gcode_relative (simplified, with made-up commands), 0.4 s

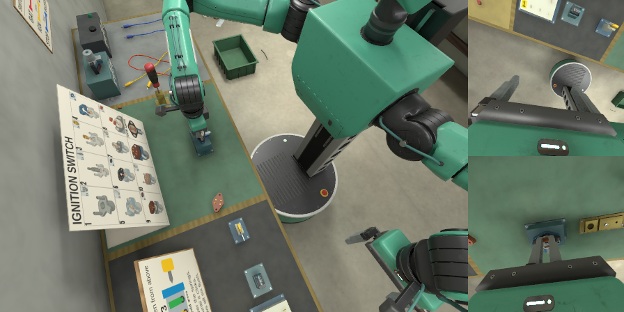R 516 -145 77, 0 0 -100, -12 -99 0, 13. L 372 422 254, 0 0 -100, 0 -100 0, 110. Base. Camera 631 279 765, -24 -37 -90, -87 49 3

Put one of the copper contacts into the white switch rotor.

T1 G91 G1 X0.1 Y-0.2 Z0.0 A-0.1 B0.1 C-0.5 S27.7
